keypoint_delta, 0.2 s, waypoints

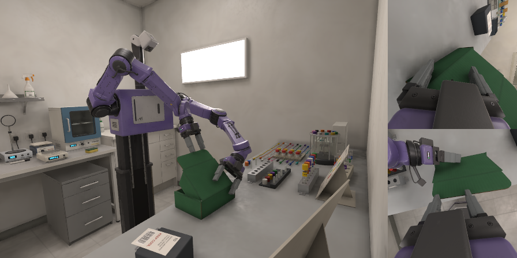R 7 234 974, 33 89 -31, -69 0 -73, 60. L 115 373 862, -51 61 -60, -71 -70 -11, 87. Base. Camera 1262, -1 14 99, 100 4 0

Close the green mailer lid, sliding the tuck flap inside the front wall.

R499502500497500497503500504 L500500499 B500500500
